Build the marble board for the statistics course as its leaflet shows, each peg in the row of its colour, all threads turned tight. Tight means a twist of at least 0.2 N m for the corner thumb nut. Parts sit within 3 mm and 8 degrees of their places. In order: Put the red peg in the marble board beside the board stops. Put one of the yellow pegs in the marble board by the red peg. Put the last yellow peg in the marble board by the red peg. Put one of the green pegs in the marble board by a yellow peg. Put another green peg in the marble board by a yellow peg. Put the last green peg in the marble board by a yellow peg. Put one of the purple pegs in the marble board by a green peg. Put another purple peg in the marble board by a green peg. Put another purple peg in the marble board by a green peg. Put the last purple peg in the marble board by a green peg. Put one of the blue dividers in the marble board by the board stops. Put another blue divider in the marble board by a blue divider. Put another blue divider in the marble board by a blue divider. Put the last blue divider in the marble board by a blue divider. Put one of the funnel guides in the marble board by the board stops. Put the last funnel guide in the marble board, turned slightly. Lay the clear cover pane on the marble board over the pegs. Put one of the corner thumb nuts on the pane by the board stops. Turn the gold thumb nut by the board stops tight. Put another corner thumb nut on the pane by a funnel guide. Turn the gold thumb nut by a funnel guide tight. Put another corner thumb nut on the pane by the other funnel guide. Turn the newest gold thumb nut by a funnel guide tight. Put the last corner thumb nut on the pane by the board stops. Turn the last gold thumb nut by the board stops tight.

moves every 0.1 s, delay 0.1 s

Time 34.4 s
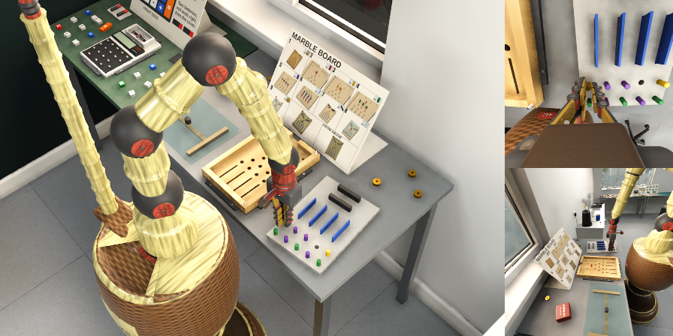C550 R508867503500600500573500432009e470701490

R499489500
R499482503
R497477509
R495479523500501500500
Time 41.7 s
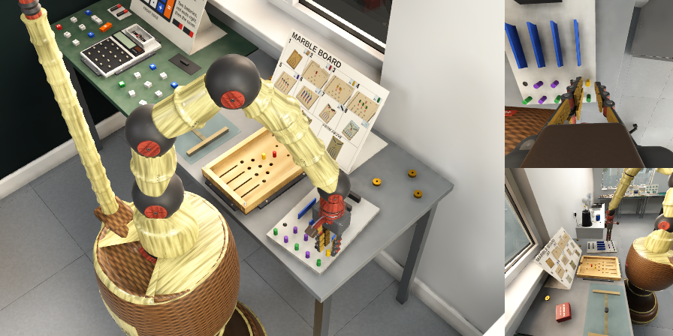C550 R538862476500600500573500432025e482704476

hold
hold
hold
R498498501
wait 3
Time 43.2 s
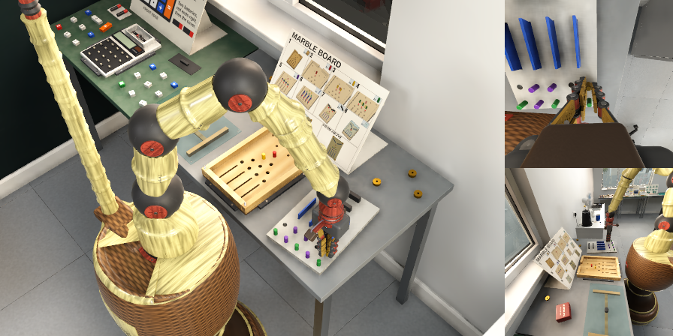C550 R538867476500600500573500432009e486707476

hold
hold
R498494500
R498489501
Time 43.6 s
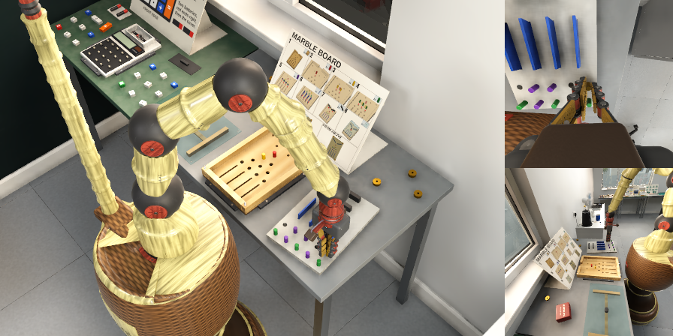C550 R538867476500600500573500432008e486707476

R497481503
R495476508
R491478521500501500500
R484485536500502500500
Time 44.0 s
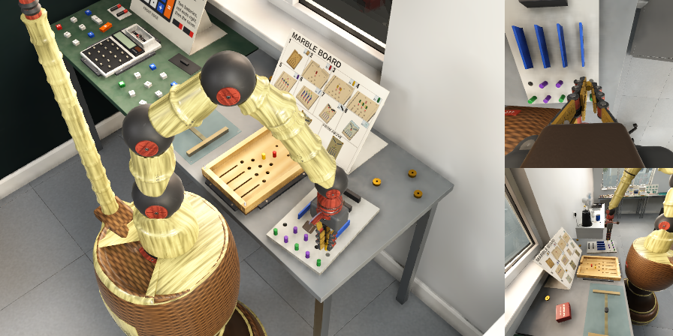C550 R536859479501600500573499432008e480702477

R478492549501502501500
R474496556501502501500
R473498560501502500500
R472499560502502500500
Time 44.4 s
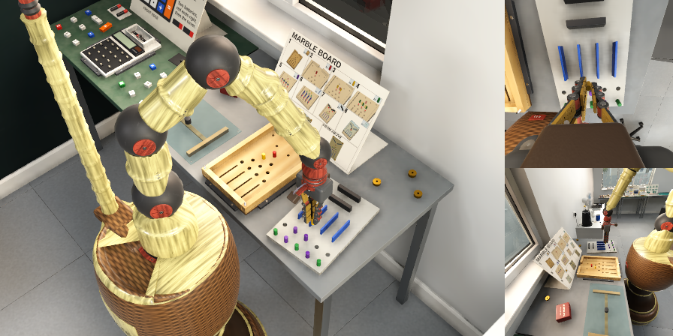C550 R526856504501600498570498429008e471699488

R472499560502503501500
R473499560
R473499561502502501500
R473499560502503501500
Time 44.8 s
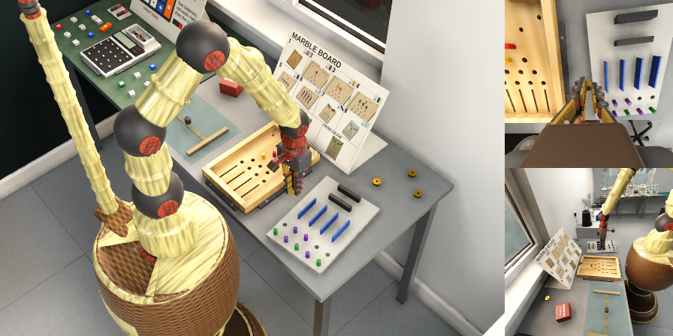C550 R514856530501600498568498427008e466699500

R473499560502503501500
R474500558502502501500
R478502551502502501500
R482506540
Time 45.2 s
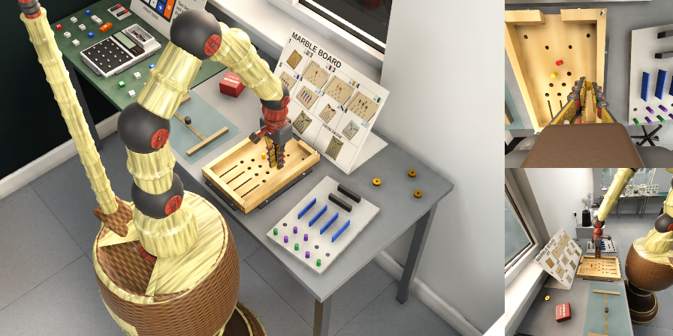C550 R503857555501600498565498424008e462701512

R489511524502501501500
R495515511
R499513503
R500508500
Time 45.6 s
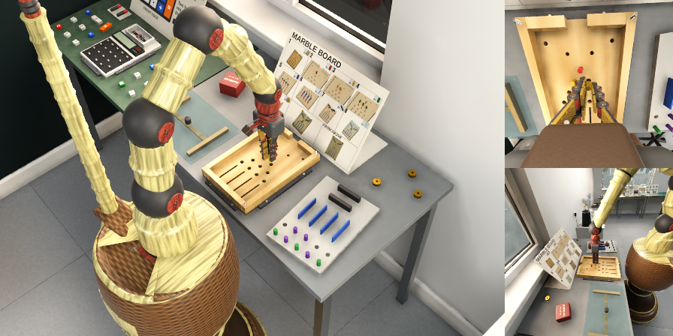C550 R500862562500600499564499424008e463704517

R500503499
hold
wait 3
R500499498
R501499497
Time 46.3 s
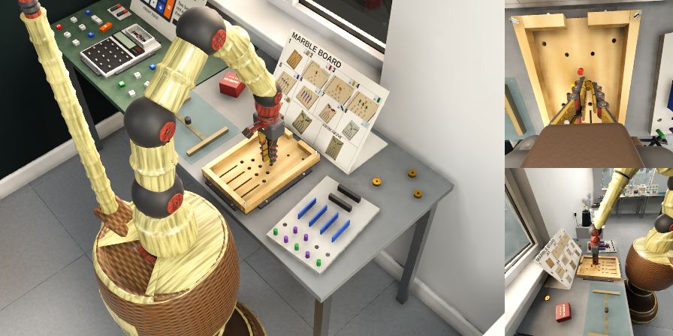C550 R500864562500600500565500424008e464706519

hold
hold
R500498499
hold
hold
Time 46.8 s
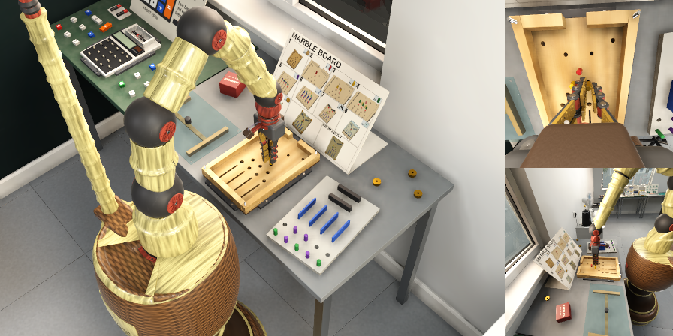C550 R500864562500600500564500424008e465706519

R499499499
R499501499
R500503499
R500504499
R500504499
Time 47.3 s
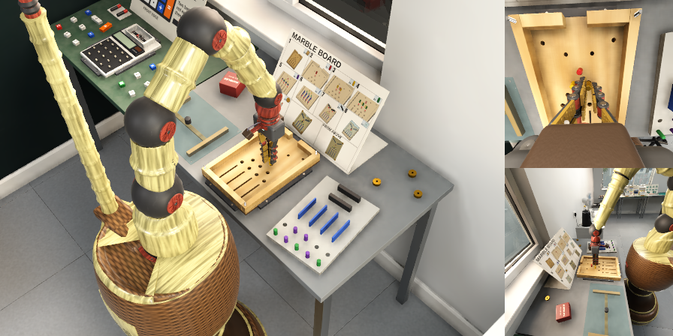C550 R500865562500600500565500424008e465706519

R500505499
R500504499
R499502499
hold
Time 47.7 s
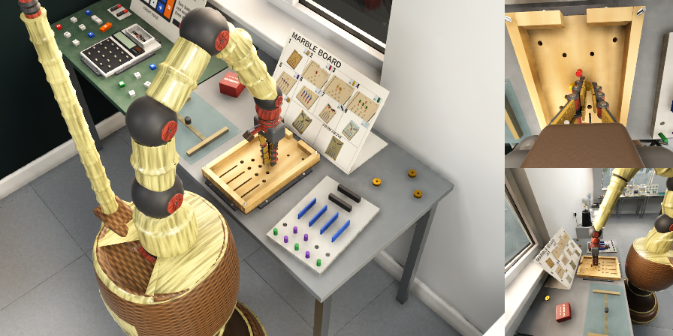C550 R500867562500600500565500424008e466708520

hold
R500501499500500501516
hold
hold
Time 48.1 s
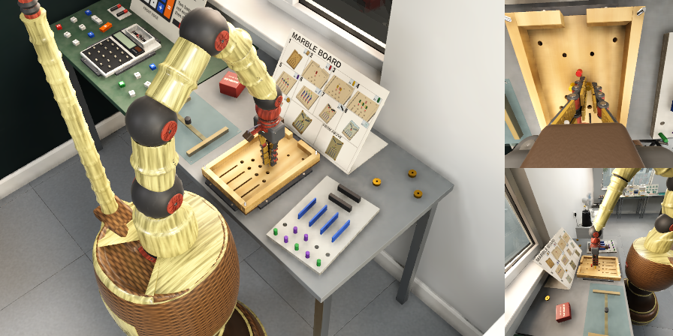C550 R500867562500600500564500424008e466708521

hold
hold
R499497498
hold
